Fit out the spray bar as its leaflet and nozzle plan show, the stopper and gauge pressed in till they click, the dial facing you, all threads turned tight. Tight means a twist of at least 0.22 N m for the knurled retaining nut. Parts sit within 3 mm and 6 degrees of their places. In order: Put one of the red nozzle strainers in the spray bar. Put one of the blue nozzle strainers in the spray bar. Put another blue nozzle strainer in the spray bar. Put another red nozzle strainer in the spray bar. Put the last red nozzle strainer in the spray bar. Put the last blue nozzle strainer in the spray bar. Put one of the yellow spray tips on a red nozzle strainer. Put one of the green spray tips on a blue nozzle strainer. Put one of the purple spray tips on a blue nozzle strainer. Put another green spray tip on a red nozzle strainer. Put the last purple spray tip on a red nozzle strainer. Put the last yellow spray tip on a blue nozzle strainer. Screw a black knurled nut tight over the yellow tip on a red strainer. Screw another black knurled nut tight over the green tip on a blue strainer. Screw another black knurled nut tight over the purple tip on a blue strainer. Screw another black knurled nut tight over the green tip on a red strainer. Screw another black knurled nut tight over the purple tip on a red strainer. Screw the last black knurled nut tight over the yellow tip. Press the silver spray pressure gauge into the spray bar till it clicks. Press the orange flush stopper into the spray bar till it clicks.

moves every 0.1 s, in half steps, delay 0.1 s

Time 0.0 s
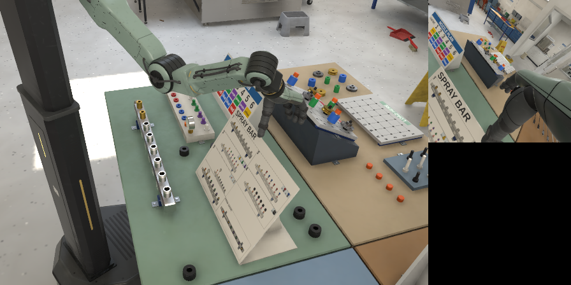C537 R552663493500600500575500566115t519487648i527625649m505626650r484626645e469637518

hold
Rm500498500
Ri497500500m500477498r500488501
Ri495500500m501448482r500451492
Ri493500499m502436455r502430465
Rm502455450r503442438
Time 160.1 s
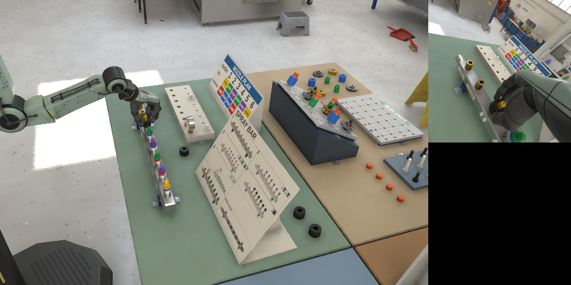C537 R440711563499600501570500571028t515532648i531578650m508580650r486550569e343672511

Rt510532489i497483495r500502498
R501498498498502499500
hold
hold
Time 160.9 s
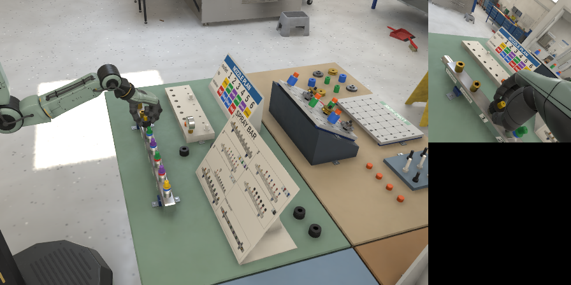C537 R440711563500600500584500554027t516532648i532578650m508580650r486552567e340673510

R501498498498558499500t513533488
R502498496498554499500
R502498496500540500500
R501498498500520500500t517533488
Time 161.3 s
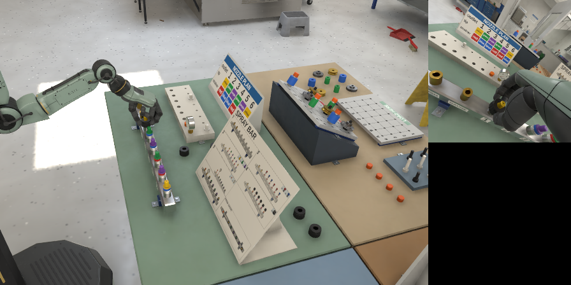C537 R440711563501600500598499518026t512533648i533577650m508579650r486552567e338673510

hold
R501498498499504502500t520533488i495483494
hold
Rt521533488
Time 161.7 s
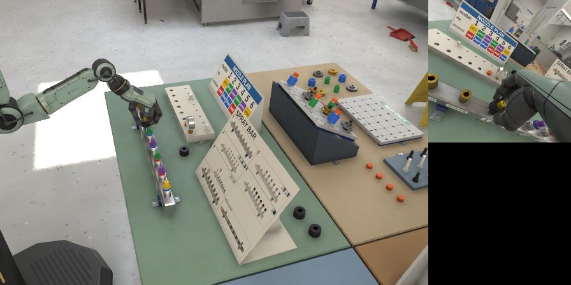C537 R440711563500600500599500514026t512533647i533577650m508579649r486552567e338673510

Rt511517496i497491498m499491497
R501496498t499500500i501500500m500500501
Rm500501500
R500496500t500499500i500500499
Ri499501499m500501499
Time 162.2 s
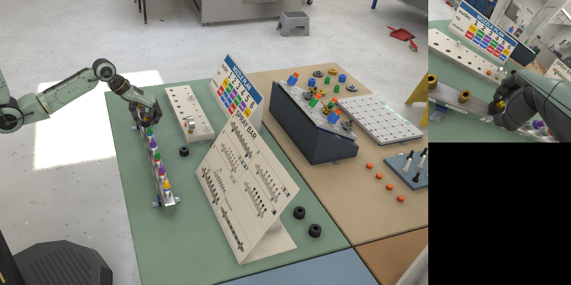C537 R440711563500600500599500513029t511531648i534579650m508580650r486552567e339673510

Rt501500500i499501500m500502500
Rt502496500i500505500m500505500r500500501
Rt506494500i499507500m500506500r500498505
Rt507495500i498506500m500504500r500496508
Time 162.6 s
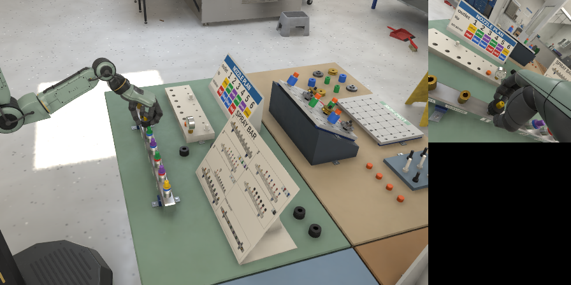C537 R440711563500600500599500512033t511529648i533581650m508583650r486552567e339673510

Rt505498500i498502500m500501500r500497508
R500496500t503498500i499502500m500502500r500499507
R500482500t501495501i500505500m500506500
R503466499t501495501i500506500m500506500r500500503
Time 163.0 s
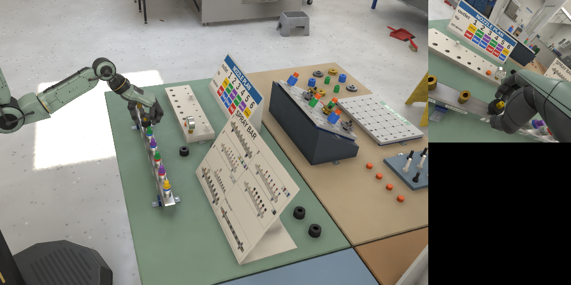C537 R440710563500600500599500512043t518525648i531587650m508587650r486548577e339673510

R511450494500498500500
R529444488499494502500
R559456479498486504500
R583480472498482504500
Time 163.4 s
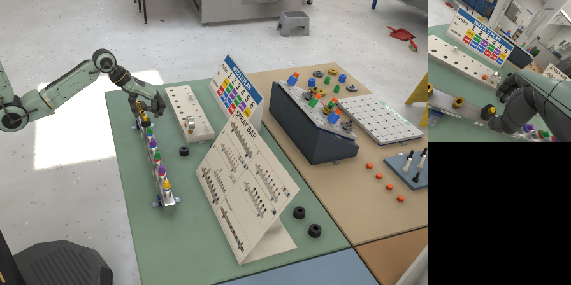C537 R443700562500600500599500514053t519520649i531593650m508592650r486548579e343672513

R591510469499482502500
R587536469500482500500
R576556469501482498500
R565566469502484496500
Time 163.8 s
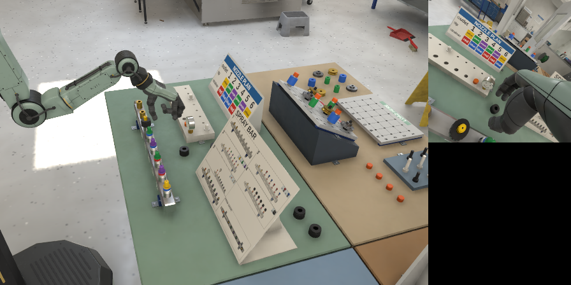C537 R462702555497600499596503528053t519520649i531593650m508593650r486548579e358670516

R556572469502486496500
R546572474502490496500
R530560484500494496500
R514544493500496496500
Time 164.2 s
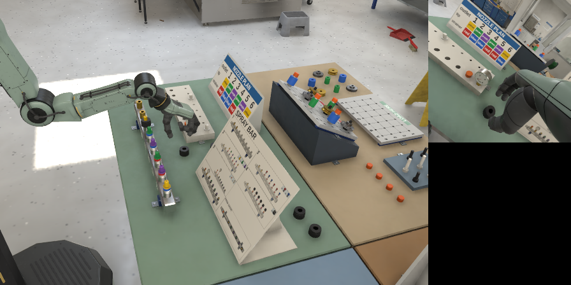C537 R475716549498600500592502539053t519520649i531593650m508593650r486548579e366668515

R506526496
R501512498
R499504502
hold
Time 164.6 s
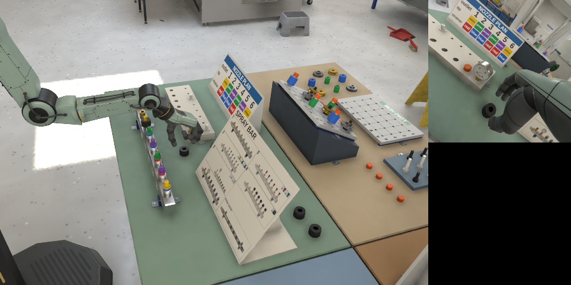C537 R477723547500600500591500540053t519520649i531593650m508593650r486548579e367668515

hold
hold
R498500499
hold
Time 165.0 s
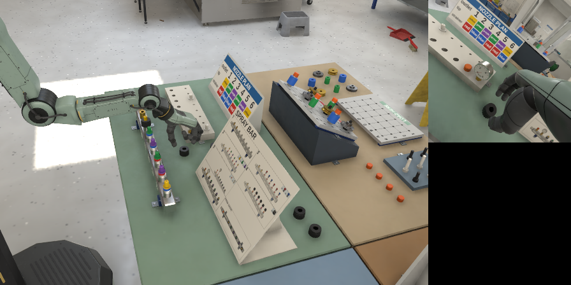C537 R477723548500600500592500540053t519520649i531593650m508593650r486548579e367668515

hold
R502512501
R503528503
R501538503
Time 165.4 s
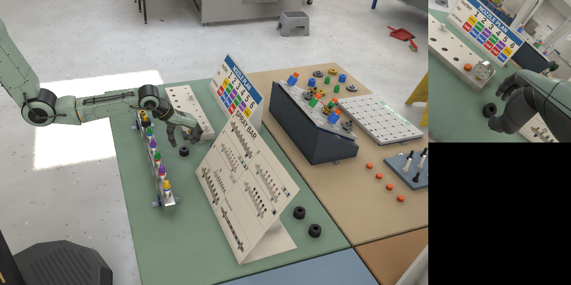C537 R477724548500600500592500540053t519520649i531593650m508593650r486548579e367668515

R499542502t500504500i500499500m500499500
R500536500t500507500i500495500m500495500
R500524500
R500512500t500505500i500495500m500495500
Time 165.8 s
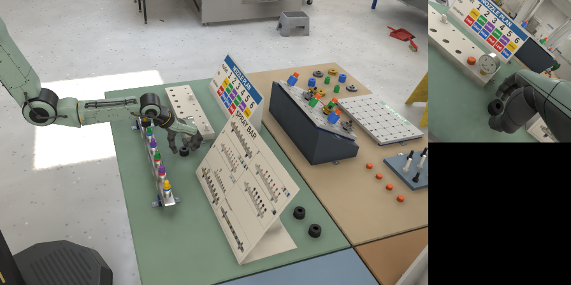C537 R477733548500600500592500540049t519523649i531591650m508591650r486548579e367668515

Rt500504500i500496500m500495500
Rt500504500i500496500m500495500
Rt500504500i500496500m500495500
Rt500504500i500496500m500495500
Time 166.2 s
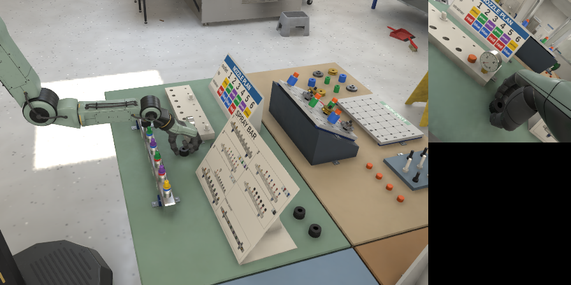C537 R477734548500600500592500540036t520529649i531585650m508584650r486548579e367668515

Rt500505500i500496500m500495500
Rt500499500i500496500m500501500
Rt500502499i499500500m500499499
Rt501514497i499496499m500493498r500500498
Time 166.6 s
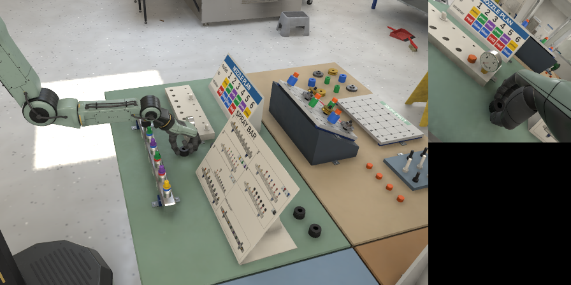C537 R477734548500600500592500540032t520531649i531581650m508581650r486548579e367668515

Rt502524493i499491497m499489496r500500496
Rt502524493i499490497m499489496
Ri499490497m500488496r500500496
Rr500500497
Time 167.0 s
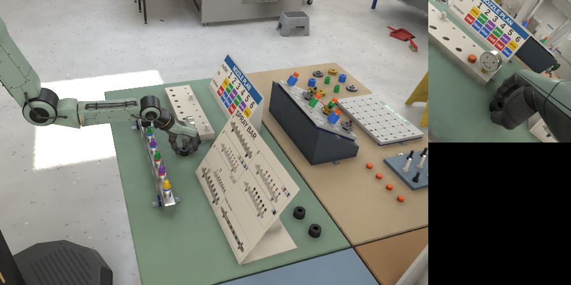C537 R477734548500600500592500540028t520534648i531581649m508581650r486548576e367668515

Rr500500497
Rr500501497
hold
R500498500r500501497
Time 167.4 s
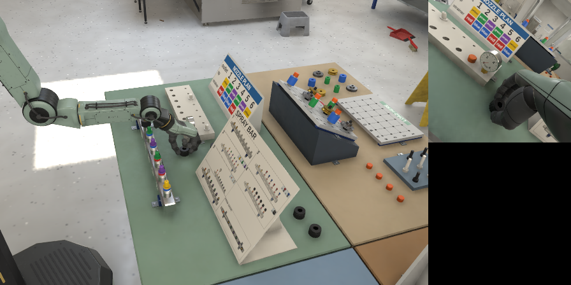C537 R477734548500600500592500540028t520533648i531581649m509581650r486549572e367668515

R500484500
R498468499500498500500m499488496r500501497
R487446499502490501500
R476428496502482501500t502523493i498489497r500502499
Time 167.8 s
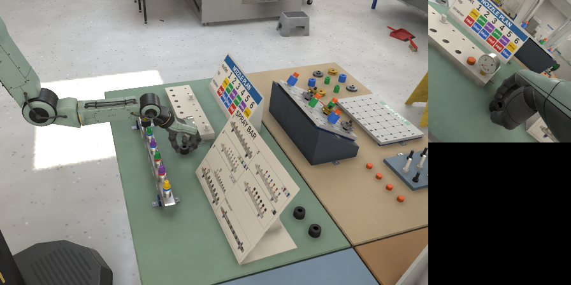C537 R477731548500600500591500541028t520533648i531581649m508581650r486550569e367668515

R465422496500472500500r500501499
R458426498499466502500t502526492i498487497m499486495
R457432499499464502500t502529490i498486496m499485494
R459438500501464503500t502531489i498485496m500484494
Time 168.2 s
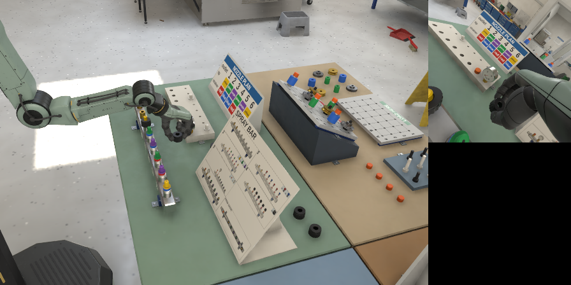C537 R470715547501600500582499557028t520533649i531581649m508580650r486551567e363669513

R457442499501464503500
R456446497499464502500
R452452495499462502500
R450456494500464504500
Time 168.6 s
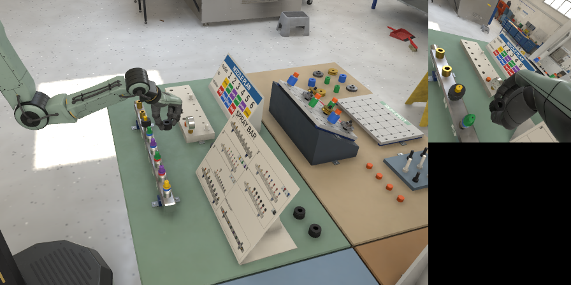C537 R461702547502600500563499577028t519534648i531581650m508580650r486551567e362669512

R448466494500466504500
R450480494499468502500
R459500494499476502500
R474514496499484502500
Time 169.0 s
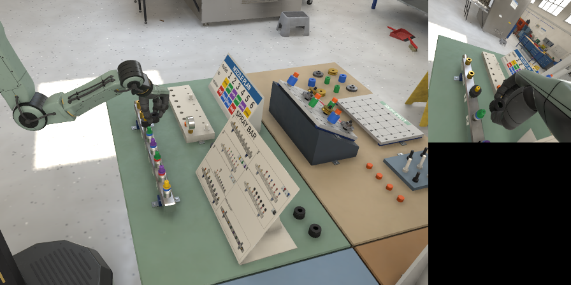C537 R450694546501600500541499591028t519534648i531581650m508580650r486551567e362670511

R486518498t503527491i498487497m499486495
R496514500t502521494i498490498m499489496
R500506500501500503500
hold
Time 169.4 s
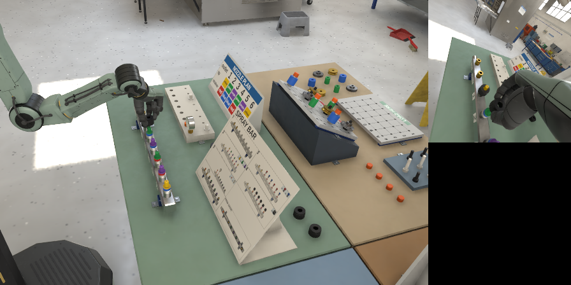C537 R446697545501600500535500594028t520534648i531581650m508581650r486551567e359670510

Ri499489497
hold
hold
R498514499498500499500
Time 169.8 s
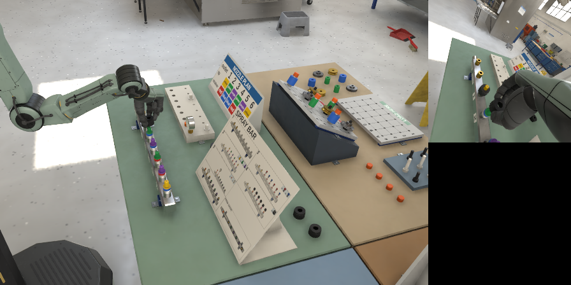C537 R446697545500600500535500594028t520533649i531581650m507580650r486551567e360670510

R498530499
R498538499
R500538500
R500530500
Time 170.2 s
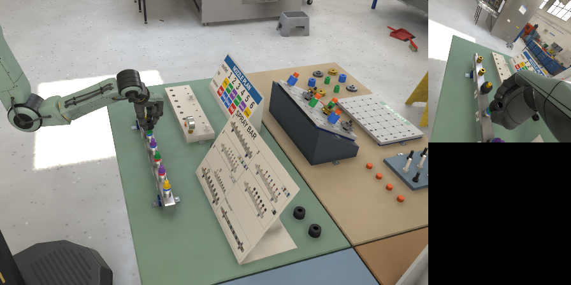C537 R446703545500600500535500594028t520533649i531581650m507580650r486551567e358670510

R500520500
R500516500
R500514500
R498514499
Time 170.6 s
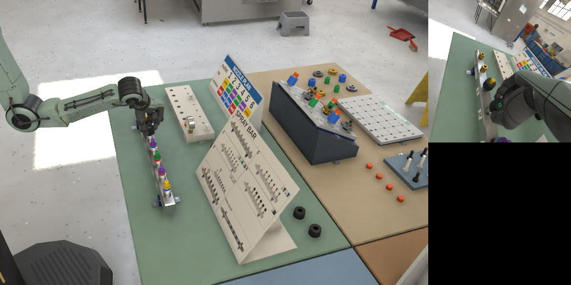C537 R446708545500600500535500594028t520533649i531581650m507580650r486551567e356671510

R498514499t501521494
hold
Rt501523493i498489497m500488496
Rt502526491i498488496m500487495
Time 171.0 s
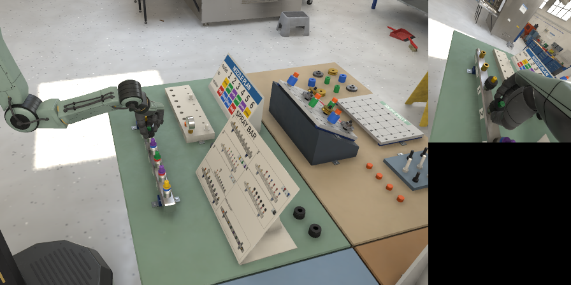C537 R446710545500600500535500594028t519533649i531580650m507580650r486551567e356671510

Rt502529490i498486496m500485494
R500502500498504499500t503532489i498485496m500484494
R500502500498528499500i498484495
R500502500500554500500t503533488
R498502499500564500500
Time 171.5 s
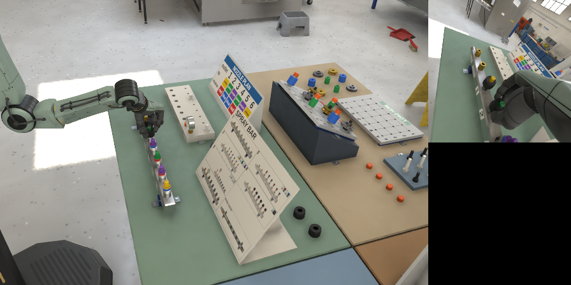C537 R446710545500600499548500588028t519533649i531580649m508580649r486551567e353671510

R500502500500564500500
R500502500500564500500t503528491i498487497m499486495
R500502500500562500500t501512497i499495499m500494498
R500502500498560499500t501500500i500501500m501500500
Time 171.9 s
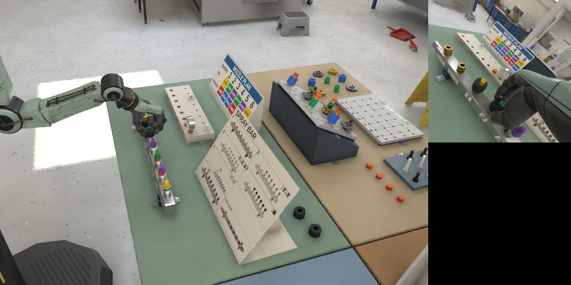C537 R445710545499600500583501555028t519533649i531580650m508580650r486551567e342672510

R500502500498546499500t500499500m500501500
R501502498500522500500
Rt500500499i500501500m500501500
R500500500t500499500i500502500m500502500
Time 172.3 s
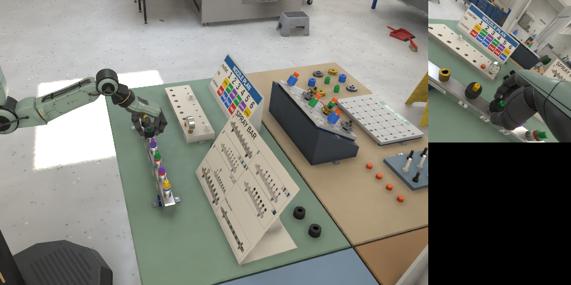C537 R445710545499600500595501531032t519531649i531582650m508582650r486551567e338673509

R500498500t500493500i500506500m500506500r500499502
Rt500491500i499509500m500507500r500499506
R506500511t501494500i499506500m500504500r500499508
R518504534i499501500r500499507
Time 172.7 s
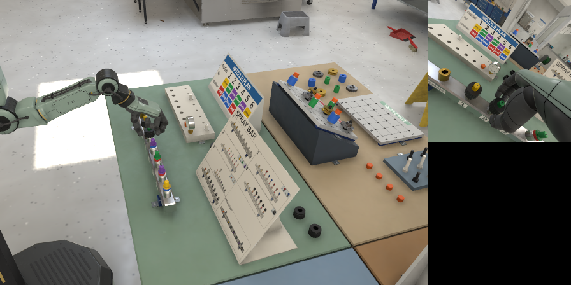C537 R445710545499600500595501531046t519524649i531590650m508589650r486550571e338673509

R531504541501500498500i500498500r500499506
R539502531t500501500r500499504
R543500516t500506500r500499503
R546500498t498510499
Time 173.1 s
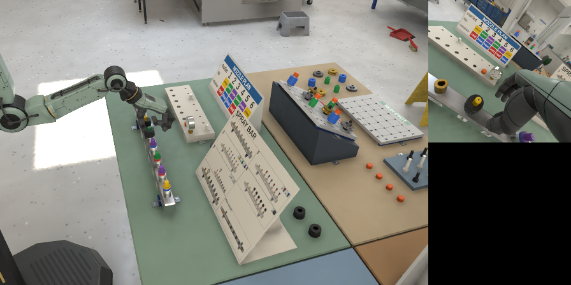C537 R451711552499600500595501531054t523515649i531589650m508589650r487549579e344672511

R542500478t494512499
R529500462t490511499
R509502452
R487504449t486498500
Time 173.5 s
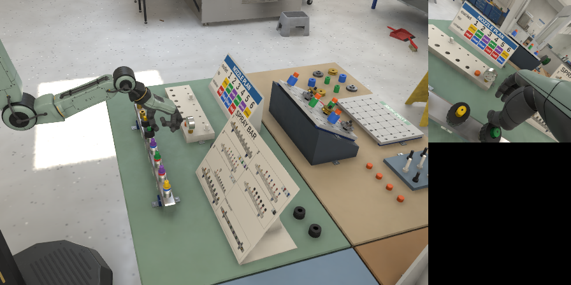C537 R459711549500600500595500530036t526534648i531589650m508589650r487548580e350672513

R468504463t490492500
R459504485t494489501
R461502505t499489501
R467500521t502491501
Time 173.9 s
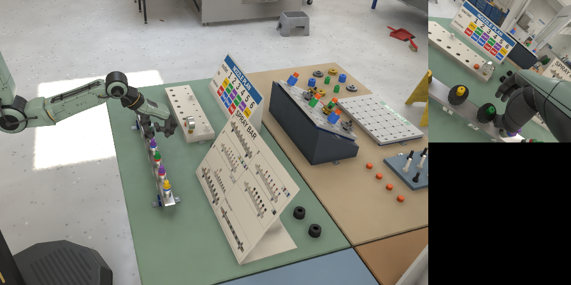C537 R453711543500600500595500531042t511528648i531589650m508589650r487548580e344672511

R479500530t506494501
R492500536t509497501
R508500538t510502501
R525500534t510507500
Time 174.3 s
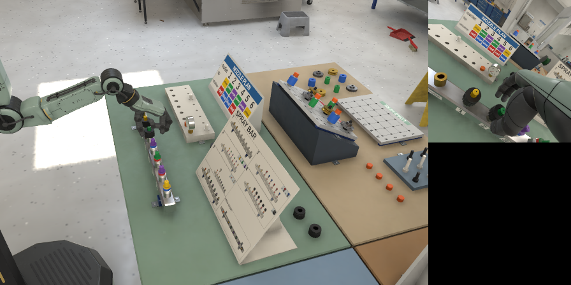C537 R449711549500600500595500531055t514515649i531589650m508589650r487548580e341672510

R537498520t507511500
R546500500t503514499
R543498481t498514499
R531498463t494512499
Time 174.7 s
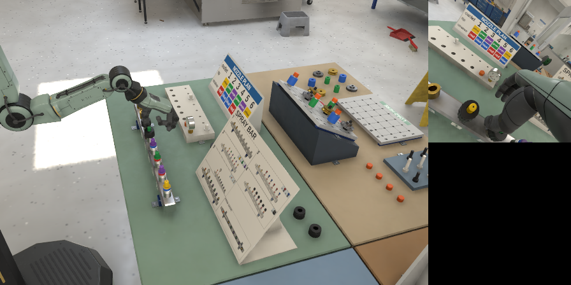C537 R456711552500600500595500531048t530522649i531589650m508589650r487548580e348672513

R510500454t491505500
R489504454t489498501
R472504464t489492501
R458504480t491487501
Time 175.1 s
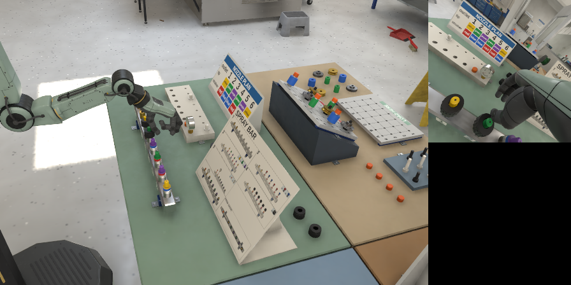C537 R458711544500600500595500531032t521538647i531589650m508589650r487548580e349672512

R456504501t496485502
R464502520t500486502
R476502531t505489501
R490500539t508494501
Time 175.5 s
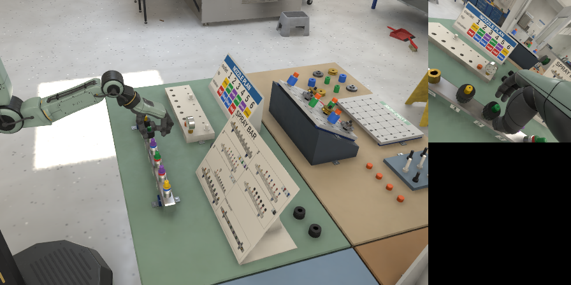C537 R450711545500600500595500531049t510521648i531589650m508589650r487548580e341672510

R508500538t509500501
R524500532t509505501
R535500519t507509500
R543500501t503513499
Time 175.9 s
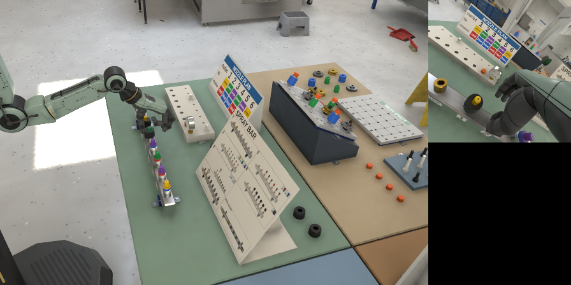C537 R451711552500600500595500531058t522511649i531589650m508589650r487548580e344672511

R542498483t499515499
R534498466t494515499
R515500454t492509499
R492502451t489501500
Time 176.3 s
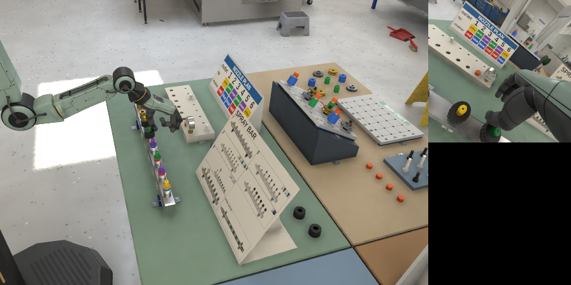C537 R459711549500600500595500531038t530531648i531589650m508589650r487548580e350672513

R472504462t487494501
R458504480t488489501
R456504501t493486502
R462502519t499487501
